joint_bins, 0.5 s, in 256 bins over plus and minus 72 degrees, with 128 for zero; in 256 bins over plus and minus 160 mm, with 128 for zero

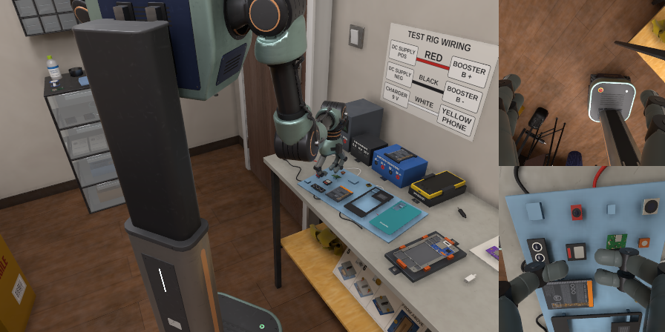R joints 4 5 82 5 -86 29, 435 -274 49, 0 0 -100, 87 -49 0, 25, tips 0 -22 130, 12 20 131, -12 20 131. L joints 26 11 87 11 -114 89, 540 308 251, 0 0 -100, 0 -100 0, 126, tips 0 75 145, 12 -74 147, -12 -74 147. Torso joints 905. Base. Camera -626 -538 775, 74 41 -54, 45 -89 -6

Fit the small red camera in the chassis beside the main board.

135 118 117 118 133 128 50 128 128 128 128 128 128 128 128 128 128 128 128 128 128 128 255 128 128 128 128 128 128 128 128 128 128 128 128 128
